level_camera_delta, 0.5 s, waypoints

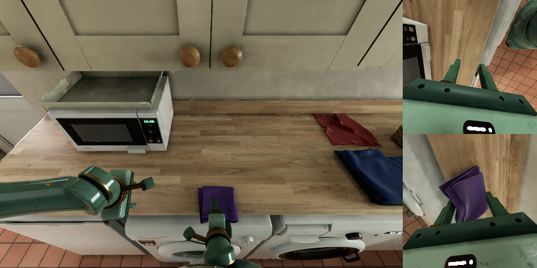R 45 632 223, -1 60 80, -1 -80 60, 70. L -209 498 223, 0 93 37, 1 37 -93, 43. Base. Head 0 46. Camera 1584, 0 72 70, 100 0 0

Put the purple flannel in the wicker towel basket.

R500500500501500500497
